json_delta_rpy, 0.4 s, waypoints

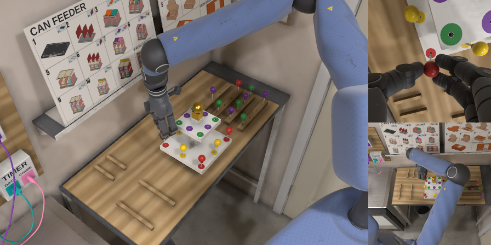R 717 126 168, 4 -7 -100, -99 -17 -2, 13, tips 0 -19 176, 15 17 178, -15 15 177. Base. Camera -127 400 1091, 65 -27 -71, -38 -93 1

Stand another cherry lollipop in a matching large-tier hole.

{"arm": {"position": {"x": -0.3, "y": -3.2, "z": -12.4}, "rotation": {"roll": -0.8, "pitch": -0.6, "yaw": 0.0}, "grip": 0.00, "thumb": {"thumb_x": 0.0, "thumb_y": 12.2, "thumb_z": -5.0}, "index": {"index_x": 0.0, "index_y": -10.8, "index_z": -3.9}, "middle": {"middle_x": 0.0, "middle_y": -9.7, "middle_z": -3.7}}, "base": {"forward": 0.0, "left": -0.1, "turn_left": 0.0}}
